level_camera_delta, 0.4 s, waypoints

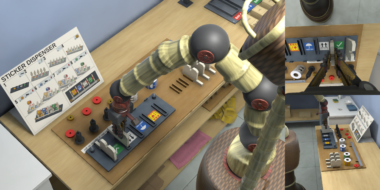R -97 1379 892, -6 100 4, -68 -1 -73, 11. Base. Camera 1492, 0 79 62, 100 1 0

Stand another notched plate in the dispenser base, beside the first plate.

R501500501500500500489
